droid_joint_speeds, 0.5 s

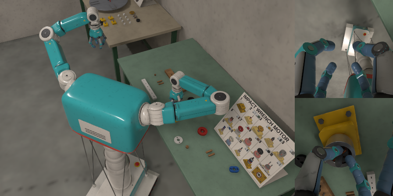R joints 73 79 -69 135 93 -83 -8, 330 -275 103, -1 0 -100, 17 99 0, 10, tips 0 -12 123, 91 0 113, 0 12 123, -91 0 113. L joints 103 78 -65 104 -63 107 20, 401 299 331, 0 -1 -100, 82 -57 1, 43, tips 0 28 123, 28 0 123, 0 -28 123, -29 0 123. Torso joints 406. Base. Camera -716 -613 1329, 61 31 -73, 44 -90 -2

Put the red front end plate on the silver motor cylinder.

[0.16, 0.05, 0.02, -0.02, 0.18, -0.05, 0.00, 0.91, 0.000, 0.000, 0.000, 0.006, 0.000, -0.004, 0.000, 0.000, 0.000, -0.002, 0.000, -0.002, 0.00, 0.00, 0.00, 0.00, 0.00, 0.00, 0.00, 0.65, 0.000, 0.000, 0.000, 0.000, 0.000, 0.000, 0.000, 0.000, 0.000, 0.000, 0.000, 0.000, -0.001, 0.000, 0.000, 0.000]
